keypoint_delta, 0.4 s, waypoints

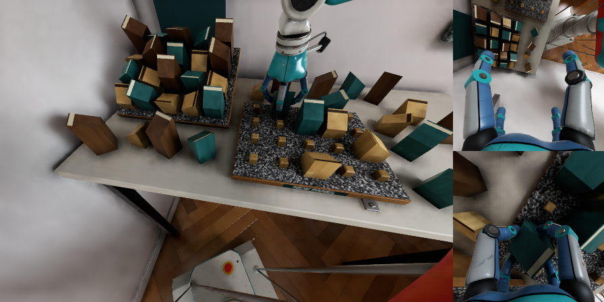R 148 223 367, 16 98 12, -34 17 -93, 39, tips 0 -26 122, 26 0 122, 0 27 122, -26 0 122. L -157 -232 260, 0 100 0, 76 0 -65, 126, tips 0 73 123, 73 0 123, 0 -73 123, -73 0 123. Base. Head -23 50. Camera 283, 0 77 64, 100 0 0

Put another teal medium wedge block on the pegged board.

R500506501494503486504498513t500507497i489500496m500488496r512500496 L500500500500500500500500500 B500500500 E501500
